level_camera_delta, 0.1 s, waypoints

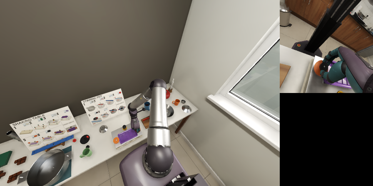R -22 875 388, 2 100 -1, 23 -1 -97, 21, tips 16 27 124, 23 64 126, 7 62 125, -10 43 56, -22 42 51. Base. Camera 989, 0 71 71, 100 0 0

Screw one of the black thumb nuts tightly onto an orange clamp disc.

R500500502500572501486t501513496i499493498m500494498r500499500l501499501 B500500500
